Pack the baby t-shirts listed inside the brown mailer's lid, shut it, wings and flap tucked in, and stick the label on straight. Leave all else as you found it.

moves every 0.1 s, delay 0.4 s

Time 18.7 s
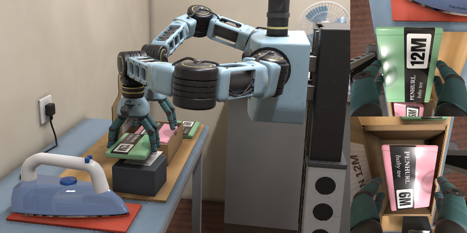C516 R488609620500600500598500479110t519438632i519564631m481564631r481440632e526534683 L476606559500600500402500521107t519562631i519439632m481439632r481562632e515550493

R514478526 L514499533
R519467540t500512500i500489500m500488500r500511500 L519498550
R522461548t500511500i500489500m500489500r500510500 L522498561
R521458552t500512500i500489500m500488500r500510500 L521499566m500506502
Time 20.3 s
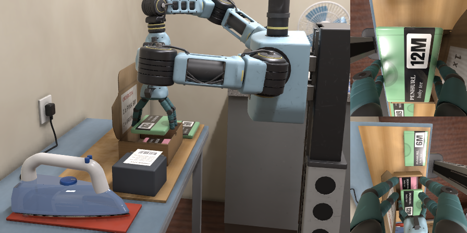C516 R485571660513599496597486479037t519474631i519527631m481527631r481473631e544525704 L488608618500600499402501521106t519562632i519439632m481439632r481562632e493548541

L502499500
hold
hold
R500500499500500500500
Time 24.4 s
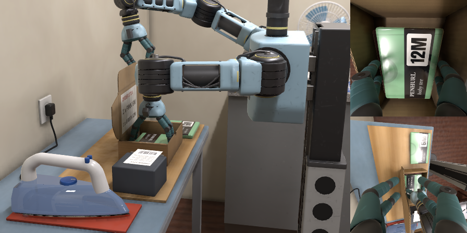C516 R474567660520598495596479479036t519474631i519526631m481526631r481474631e533526691 L486624621500600500402500521111t519565631i519436632m481436632r481565631e493556546

L505457499
L507458499t500495501i500508502m500507502r500492502
L506470499
Lt500496501r500494502
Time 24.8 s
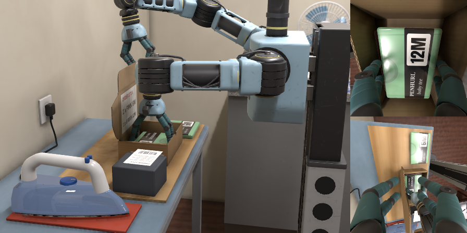C516 R474567660520598495596479479036t519474631i519526631m481526631r481474631e533526691 L486620621500600500402500521110t519564632i519437632m481437632r481564632e493554545

Lt500498501i500505501m500504501r500496501
Lt500499501i500503501m500502501r500498501
Lt500500501i500501500m500500499r500499500
Lt500501500i500499500m500499500r500501500
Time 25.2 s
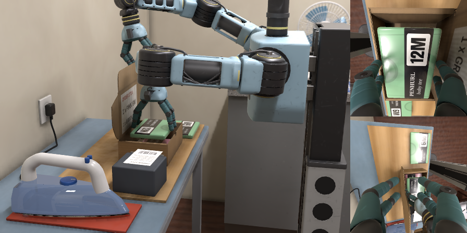C516 R474567660520598495596479479036t519474631i519526631m481526631r481474631e533526691 L488610620500600500402500521108t519563632i519438632m481437632r481562632e493550544

Lt500499501i500502501m500502501r500498501
Lt500498500i500504501m500503501r500497501
L501500500t500501499i500497499m500498499r500502499
hold
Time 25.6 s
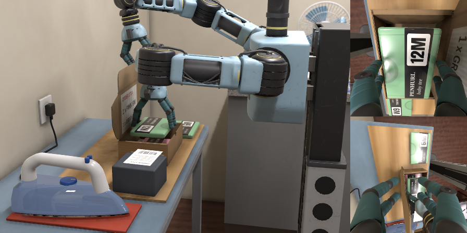C516 R474567660520598495596479479036t519474631i519526631m481526631r481474631e533526691 L488609620500600500402500521110t519564632i519437632m481437632r481564632e493550544

hold
hold
R519509504501500502500 L499499489t500495500i500504500m500505500r500495500
R537519507501500505500 L497499478t500489500i500511500m500511500r500488500
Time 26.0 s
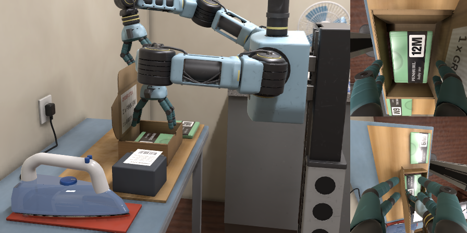C516 R474567660520598495596479479036t519474631i519526631m481526631r481474631e533526691 L488609621500600500402500521110t519564632i519437632m481437632r481563632e493550545

R551530504501500507500 L495499469t500489500m500511500
R556536495501500507500 L494499465t500490499i500510499m500510499r500489499
R551543485501500507500e528508532 L493499464t500490499i500509499m500510499r500490499
R543550478501500507500e518509521 L492499463t500489500i500510500m500511500r500489500
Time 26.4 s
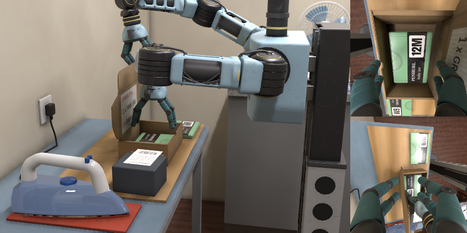C516 R480571661518598497596482479036t519474631i519526631m481526631r481474631e537526696 L487609617500600500402500521099t519557632i519442632m481442632r481558632e493550542

R529557475501500507500 L492500463t500488500i500511500m500512500r500488500
R516561475501500507500 L492500463500500500500t500488500i500511500m500512500r500488500
R502563477501500507500 L493500463t500495500i500511500m500510500r500495500e509499468
R492563480501500507500 L493502465t500496500i500504500m500505500r500495500e510497469
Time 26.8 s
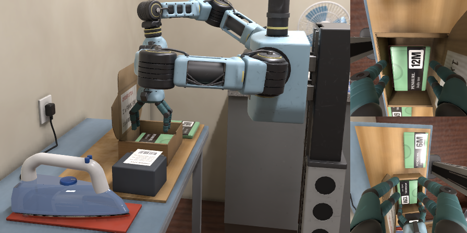C516 R493582658510599498597490479036t519474631i519526631m481526631r481474631e547528707 L485609608500600500402500521078t519546631i519452631m481453631r481547631e494550532

R490562486 L495514474t500498500i500505500m500503500r500496500e507505478
R493560492 L498529485t500496499i500504499m500505499r500494499e503512489
R497557497e488516496 L500541494t500490499i500515498m500515498r500485498e500517498
R500554500e488520495 L501547498t500499500i500501500m500501500r500499500
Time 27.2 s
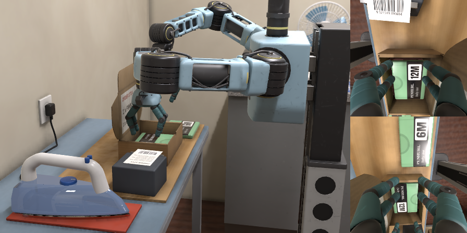C516 R495601651503600500598497479036t519474631i519526631m481526631r481474631e544532707 L482609597500600500402500521057t519536631i519463631m481464631r481538631e497550522

R501549501e489520495 L501546500
R501542499e490521496 L501541500t500505501m500493501
R501529497500500501500 L502529503i500497500
R500516494 L502516505r500502500
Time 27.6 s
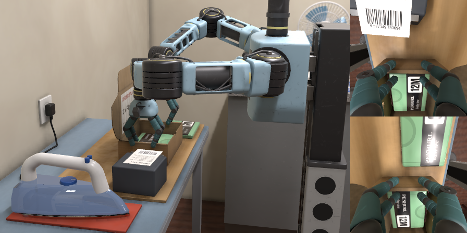C516 R493621649501600500598499479036t519474631i519526631m481526631r481474631e538538705 L481621593500600500402500521044t519530631i519470631m481472631r481529630e497554519

R498505495 L501506506
R497500497 L499501504
R495499499 L497500503
R494500500 L495500503
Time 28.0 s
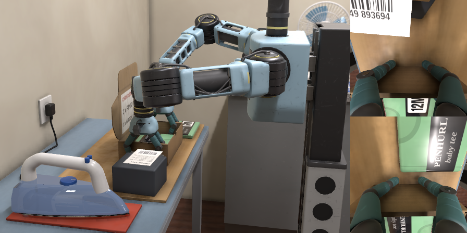C516 R493630648500600500598500479036t519474631i519526631m481526631r481474631e536543703 L481630594500600500402500521052t519534631i519466631m481466631r481533631e497558521

R496500502 L496500500
R498497504m500499500 L497498497500500500500
R501484504 L499485496
R502470503 L501470496
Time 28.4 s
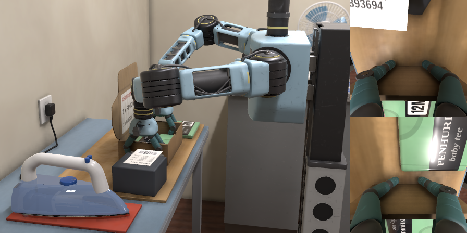C516 R492631648500600500598500479036t519474631i519526631m481527631r481474631e535544703 L480630594500600500402500521052t519534631i519466631m481466631r481533631e497558522

R503457501 L502456497
R503450500 L503450498
R503449500 L503449499
R503451500 L503452500
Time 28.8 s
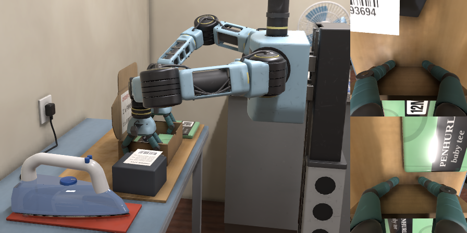C516 R491626649500600500598500479036t519474631i519526631m481526631r481474631e536542704 L479626594500600500402500521052t519534631i519466631m481466631r481534631e497557521

R502465500 L502464500
R502479500
hold
hold
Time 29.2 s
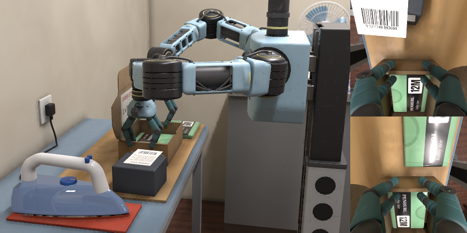C516 R492612649500600500598500479036t519474631i519526631m481526631r481474631e540537706 L480612593500600500402500521052t519534631i519466631m481466631r481534631e498551519

hold
hold
hold
hold
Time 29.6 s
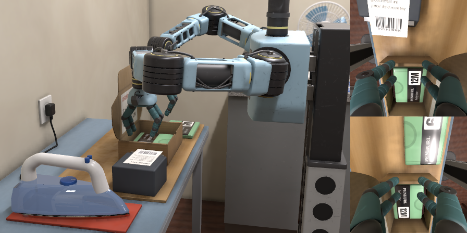C516 R492607650500600500598500479036t519474631i519526631m481526631r481474631e541535706 L480607593500600500402500521052t519534631i519466631m481466631r481534631e498549519

R501500498
hold
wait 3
R509481503e509490504 L503496480505500499500
R516462508e518484509 L505492461510500498500
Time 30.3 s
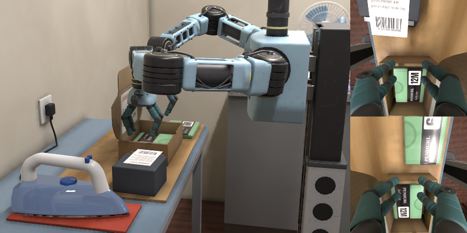C516 R492607649500600500598500479036t519474631i519526631m481526631r481474631e541535706 L480607593500600500402500521052t519534631i519466631m481466631r481534631e498549519

R517446514499500497500e523481511 L503485446514500497500
R511440518499500494500 L498479441515500497500
R497439523498500491500 L484474447515500497500
R482442526498500490500 L469472457515501496500
R468446525498500489500 L456472474516501496500
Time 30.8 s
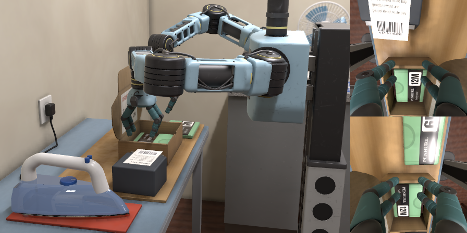C516 R495599651500600500598500479036t519474631i519526631m481526631r481474631e545531708 L480605585502600508402500521052t519534631i519466631m481466631r481534631e503550508

R458451520498500489500 L448474490516501496500
R451456510498500490500 L448474507516500497500e484495518
R449462501498500492500 L453475519515500498500
R462474496499500495500 L467481520511500499500
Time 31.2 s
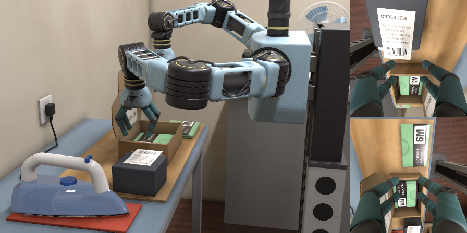C516 R492581658509600498597490479036t519474631i519526631m481526631r481474631e546527707 L473597571506597524402500521052t519534631i519466631m481466631r481534631e513551495

R479485496
hold
hold
hold
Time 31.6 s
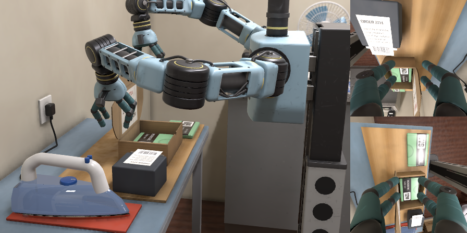C516 R478570661519598495596481479036t519474631i519526631m481526631r481474631e536526695 L459591574509592538402501522052t519534631i519466631m481466631r481534631e508550501

R500499500500500500500
R500500500
hold
R501500498t500505500i500495500m500495500r500505500
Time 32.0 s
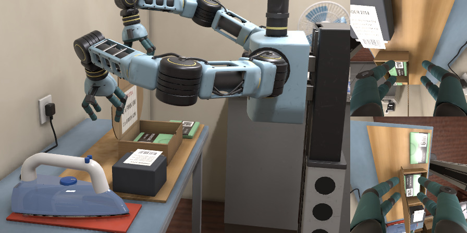C516 R475567660520598495596479479036t519474631i519526631m481526631r481474631e534525692 L456589576509591541402500522052t519534631i519466631m481466631r481534631e507550502

R499499485
R495499470t500506500i500495500m500495500r500505500
R492500457t500506500i500495500m500495500r500505500
R490500450t500506500i500495500m500495500r500505500
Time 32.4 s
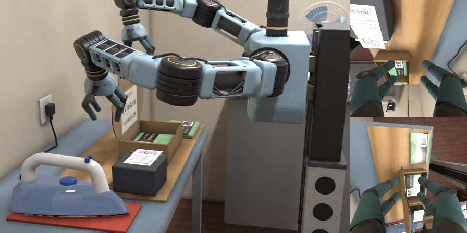C516 R474567660520598495595479479036t519474631i519526631m481526631r481474631e534526691 L456589576509591541402500522052t519534631i519466631m481466631r481534631e507550502

R490500448t500506500i500495500m500495500r500505500
R491500450t500506500i500495500m500495500r500505500
R494500463t500506500i500495500m500495500r500505500
Rt500506500i500495500m500495500r500505500
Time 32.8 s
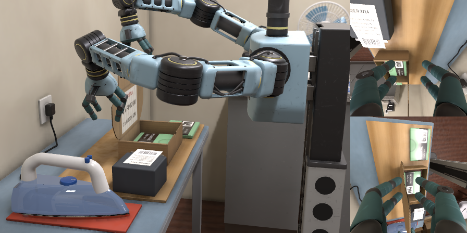C516 R473567651520598496596479479022t519482631i519520631m481520631r481480631e530526684 L456589576509591541402500522052t519534631i519466631m481466631r481534631e507550502

R500500491t500506500i500495500m500495500r500505500
R501500497t500506500i500495500m500495500r500505500
Ri500495500m500495500r500505500
R502500499500500501500t500501500i500495500m500499500r500505500
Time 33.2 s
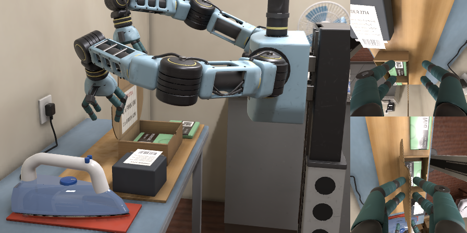C516 R469567637521598496595479479009t519489631i519514631m481514631r481486631e526527673 L456589576509591541402500522052t519534631i519466631m481466631r481534631e507550502

R506500498502500508500t500503499i500498499m500498499r500501499
R510501498504500516500t500509496i500490495m500489495r500509496e516482526
R515501497505500522500t500514493i500482490m500480490r500516491
R517502497505500525500t500517490i500476486m500475486r500521487
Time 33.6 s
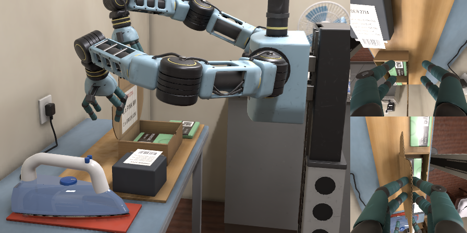C516 R469567635520598496596479479000t519493632i519510632m481510632r481492631e525527672 L456589576509591541402500522052t519534631i519466631m481466631r481534631e507550502

R518503497505500526500i500477487m500477487r500520489
R517504497505500526500r500519489
R516506497505500526500
R516507497505500526500t500516492
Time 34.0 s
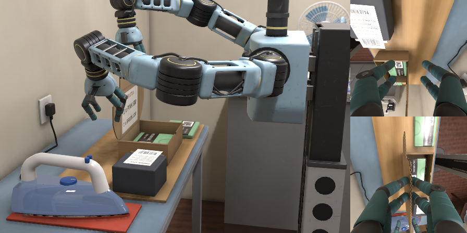C516 R471568635505600500598496479000t519495631i519508631m481509631r481495630e531521681 L456589576509591541402500522052t519534631i519466631m481466631r481534631e507550502

R515509497505500526500
R514511497505500526500
R513513497505500526500i500479489m500479489
R512515498505500526500
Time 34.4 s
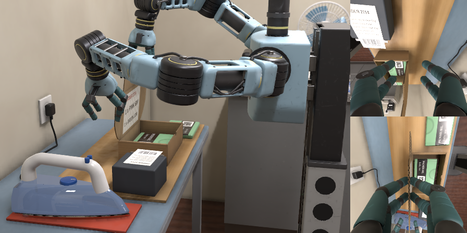C516 R475568634476597506595524479000t519495631i519508630m481508630r481495630e539515689 L456589576509591541402500522052t519534631i519466631m481466631r481534631e507550502

R510517498506500526500
R508518498505500524500e507489491
R504516499504500518500t500518491i500480489m500479489r500522488
hold
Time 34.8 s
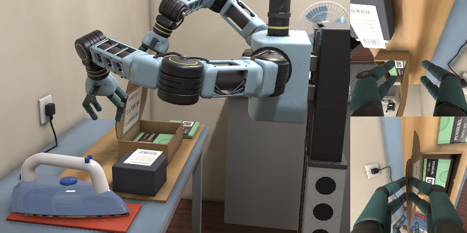C516 R479569633450586511584551481000t519494631i519507630m481507630r481494630e545511692 L457589576509591541402500522052t519534631i519466631m481466631r481534631e507550502

R499508500
hold
Ri500478487m500478487r500521488
hold
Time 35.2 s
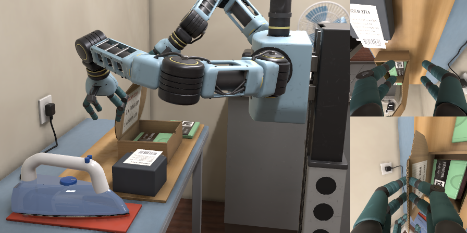C516 R482572632430570515569571485000t519494631i519507630m481507630r481493630e548508690 L457589576509591541402500522052t519534631i519466631m481466631r481534631e507550502

R500504500499500498500t500513494i500483491m500483491r500516492
R505507499499501494500t500504498i500494497m500494497r500505497
R510512498498501488500t500499500i500501500m500501500r500499500
R512516498497501484500t500497500i500503500m500503500r500497500
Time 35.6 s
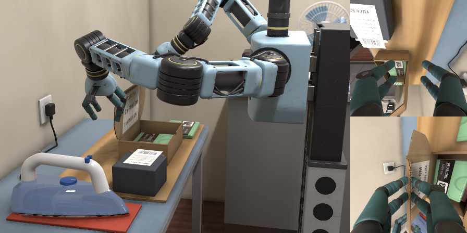C516 R482573632429568516567573486000t519494631i519507630m481507630r481494630e548507689 L456589576509591541402500522052t519534631i519466631m481466631r481534631e507550502

R512519498496500481500t500495500i500505500m500505500r500495500
R510521498495500480500t500482500i500517500m500517500r500482501
R509521499495500480500t499470499i500530499m500530499r500469500
R505521499496500480500t499470497i500526499m500525499r500468499
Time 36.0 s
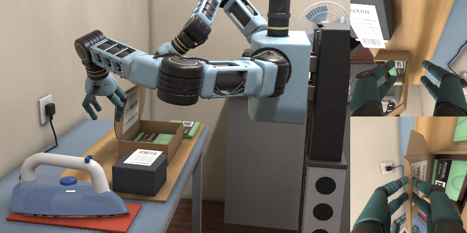C516 R484575632433573515571569485001t519492631i519509631m481509631r481492630e547508690 L457589576509591541402500522052t519534631i519466631m481466631r481534631e507550502

R503517500496500480500t499477496i500512499m500512499r500474497
R502502501496500478500i500501500m500502500r500484497
R501483503495500476500t500505501i500492500m500492500r500507501
R497465510494500474500t500524500i500474495m500474494r500534497
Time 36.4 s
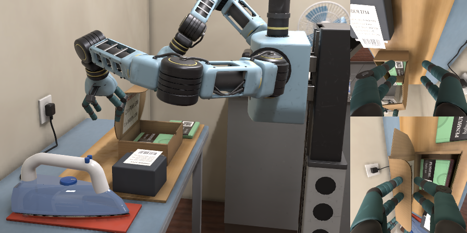C516 R488581631449585511583552481043t519469631i519529631m481529631r481470631e545512692 L456589576509591541402500522052t519534631i519466631m481466631r481534631e507550502

R493456516494500474500t500538495i500458484m500458484r500552487
R493464516495500480500t500537489i500456477m500457477r500552478
R496477511t500491503i500519504m500520505r500486504
Rt500478507i500536510m500535509r500472508
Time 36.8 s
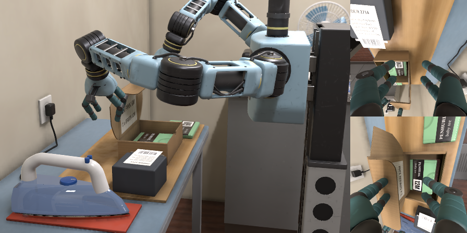C516 R488581631469595507592532480059t518457629i519532631m481532631r481457629e542515693 L456589576509591541402500522052t519534631i519466631m481466631r481534631e507550502

Ri500534510m500531509r500473507
Rt500492501i500516503m500515502r500487502
Ri500504500
hold
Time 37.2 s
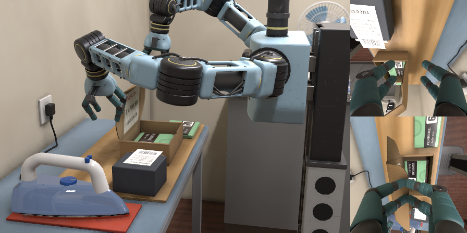C516 R487571635488599502597513478012t518481628i519509625m481511626r481486626e542517693 L456589576509591541402500522052t519534631i519466631m481466631r481534631e507550502

hold
R501500502
hold
R501500502
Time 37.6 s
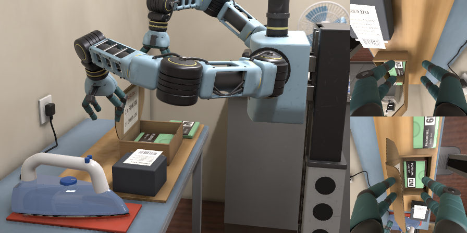C516 R487570635489599502597511478051t518466631i519534631m481534631r481466631e541517693 L456589576509591541402500522052t519534631i519466631m481466631r481534631e507550502

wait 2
R501500523493499500500t500505500i500495500m500495500r500505500e513508523 L504500508t500495500i500505500m500505500r500495500
R500501545486498500500e525519544 L507501514500499501500
R495506559479497501500t500505500i500495500m500495500r500505500 L509502521t500495500i500505500m500505500
R489513560476497500500t500505500i500495500m500495500r500505500 L511502525500498501500t500494500i500505500m500505500r500495500
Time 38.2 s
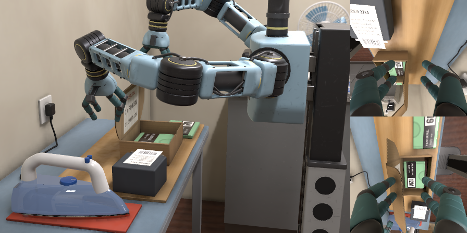C516 R486570635489599502597511478051t518466631i519534631m481534631r481466631e541517694 L456589576509591541402500522052t519534631i519466631m481466631r481534631e507550502

R479523550475497500500t500505500i500495500m500495500r500505500 L511502525t500494500i500505500m500506500r500495500
R471533538476497500500t500505500i500495500m500495500r500505500 L510503522501498501500t500494500i500505500m500506500r500495500
R472547524481498501500t500505500i500495500m500495500r500505500 L510503521t500494500i500505500m500506500r500495500
R479555514486498501500t500504500i500495500m500495500r500505500 L510503520501499502500t500494500i500505500m500506500r500495500
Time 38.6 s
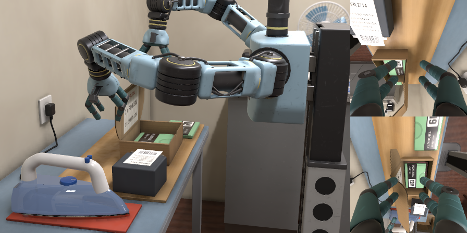C516 R484572651489598481598507479039t518473631i519528631m481529631r481472631e549524708 L459589582508591541402499521039t519527631i519471631m481472631r481528631e506550503

R488545507t500504500i500495500m500495500r500505500 L508501516t500494500i500505500m500506500r500495500
R496528503t500504500i500495500m500495500r500505500 L506500509500499501500t500494500i500505500m500506500r500495500
Rt500504500i500495500m500495500r500505500 Lt500494500i500505500m500506500r500495500
Rt500504500i500495500m500495500r500505500 Lt500494500i500505500m500506500r500495500
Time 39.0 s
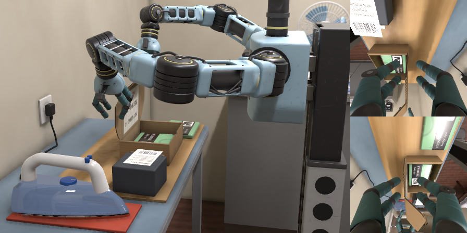C516 R477584658490592462598503481029t518478631i519523631m481524631r481477631e551536714 L461590588507591542402498519028t519520631i519476631m481478631r481523631e505550505

Rt500504500i500495500m500495500r500505500 L501500500t500494500i500505500m500506500r500495500
Rt500504500i500495500m500495500r500505500 Lt500494500i500505500m500506500r500495500
Rt500504500i500495500m500495500r500505500 Lt500494500i500505500m500506500r500495500
Rt500504500i500495500m500495500r500505500 Lt500494500i500505500m500506500r500495500
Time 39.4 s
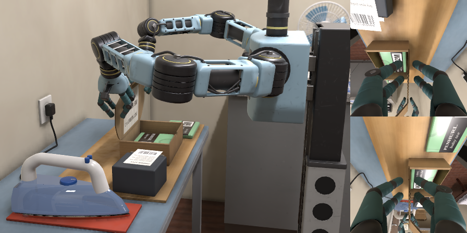C516 R475591659490591459598503481019t518483631i519518631m481518631r481482631e550540715 L462591591505591542402497518015t519513632i519482631m481485631r481518631e504550506

Rt500504500i500495500m500495500r500505500 Lt500498499i500505500m500506499r500495500
R501499500500502500500t500504500i500495500m500495500r500505500 L502499499500499500500i500505500m500500499r500495500
R503499499500509500500t500504500i500495500m500495500r500505500 L504499499500492500500i500505500r500495500
R505500499499516500500t500504500i500495500m500495500r500505500 L506499499501484500500i500501500r500495500
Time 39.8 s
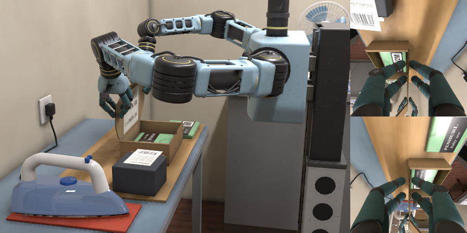C516 R475591659490591459598503481008t518488631i519512631m481512631r481488631e550540715 L462591591505591542402497518002t519507632i519488631m481490632r481512631e504550506

R508500498499522500500t501500500i500498499m500499499r500502499e513494506 L508499499501477500500t500487494i500517491m500519491r500484492
R509500497499526500500t500512494i500481490m500480490r500518490 L509500500501474500500t500476485i500533477m500536476r500469478
R509500496499527500500t500524485i500466475m500465474r500534475 L509500500501473500500t500468476i500542462m500545460r500461464
R508500496499528500500t500531477i500459462m500457461r500542462 L509500500501473500500t500469477i500541464m500544461r500462465
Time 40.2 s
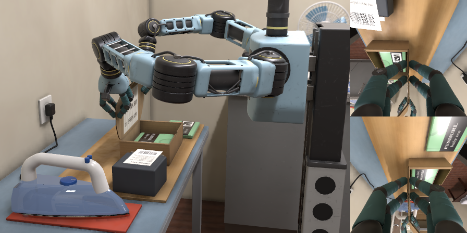C516 R476591659487591460597503475000t518491631i519508632m481509632r481492632e552539716 L462591591503591542401497512000t519508631i519491632m481490631r481508631e505550505

R508499496499528501500t500530478i500460464m500458462r500541463 L509499501501473500500t500470478m500543462r500463466
R508499495499528501500r500540464 L509499501501472500500
R508499495499528500500t500529480 L509499502501472499500
R507499495499528500500 L508499502501472499500
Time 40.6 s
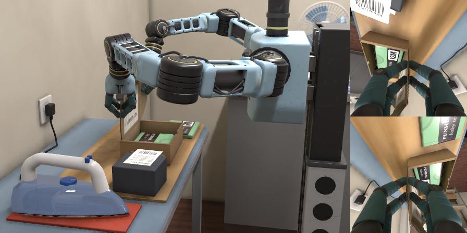C516 R478591658476590464586503449000t518493630i519505630m481507631r481495630e556537718 L465591591491590542401497485000t519505630i519493630m481493631r481505630e508549501

R507500495499528500500 L508500503501472499500
R506500494499528500500e500487495 L508500503501472500500e497492504
R506499494499528500500 L508499503501472500500
R506499495499527500500 L507499503501473500500
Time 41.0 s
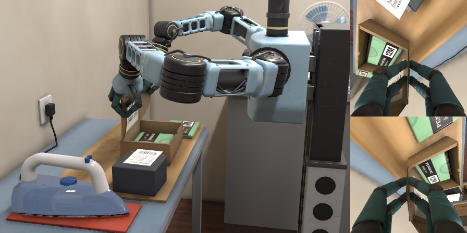C516 R480591657465590473565503424000t518493630i519505630m481507631r481495630e559535718 L467591591478590538411498454000t519505630i519493630m481492631r481505630e509548500

R504499496499520501500 L505499502501480500500
hold
R502499500500506500500 L502499499500494500500
hold
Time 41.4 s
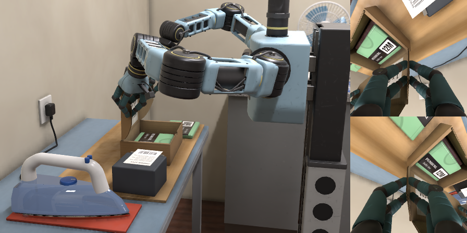C516 R481591655459590483541502409000t518493630i519505630m481507631r481495630e558531717 L469591593468590531428499431000t518505630i519493630m481492631r481504630e508546502

hold
R501500502
R501500502500500500500t501523486i500468476m500465474r500532476 L500499498500500500500t500477485i500533476m500536473r500470477
R500500504500493500500t500508496i500488494m500486493r500512494 L499500497500507500500t500492496i500513494m500514493r500489494
